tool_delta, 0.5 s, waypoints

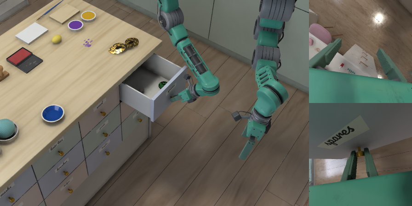R 125 1651 1434, -71 67 22, 56 34 76, 21. L 348 1261 887, -21 97 -12, 24 17 96, 104. Base. Camera 1694, 2 76 65, 100 -2 0

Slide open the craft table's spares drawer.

R485501487499499500513 L499500499 B500500500
